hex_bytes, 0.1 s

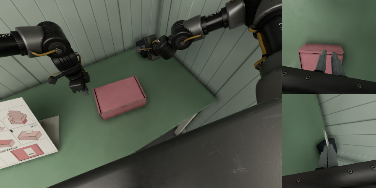R 15 482 597, -40 57 72, -28 -82 50, 0. L -266 539 354, 0 100 0, -22 0 98, 14. Base. Head -20 58. Camera 686, 0 85 53, 100 0 0

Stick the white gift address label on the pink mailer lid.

90278876F8017E3815FFE800800800800800800DF6800800800800800
